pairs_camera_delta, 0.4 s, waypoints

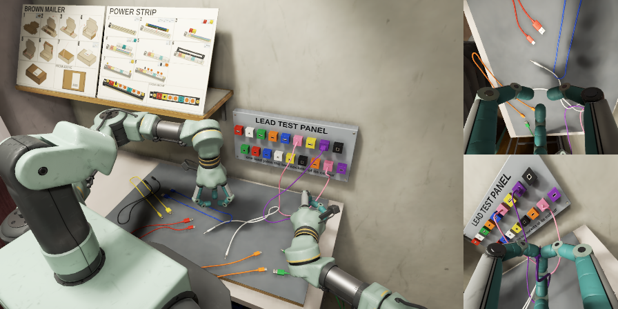R 232 136 933, 27 -46 85, 31 87 37, 4, tips 0 -11 133, 7 5 133, -7 7 132. L -52 148 962, 6 83 56, -3 -56 83, 23, tips 0 19 133, 17 -10 133, -16 -10 133. Base. Camera 799, -6 -83 -56

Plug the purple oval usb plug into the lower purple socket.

R: position x=+81 y=-34 z=+10 rotation rx=+1.4 ry=+9.9 rz=-5.3 grip=-4 thumb thumb_x=+0 thumb_y=+3 thumb_z=-2 index index_x=-2 index_y=-2 index_z=-2 middle middle_x=+2 middle_y=-4 middle_z=-2 | L: position x=+0 y=+0 z=+0 grip=-1 thumb thumb_x=+0 thumb_y=+0 thumb_z=+0 index index_x=+0 index_y=+0 index_z=+0 middle middle_x=+0 middle_y=+0 middle_z=+0 | base forward=+0 left=+0 turn_left=+0.0
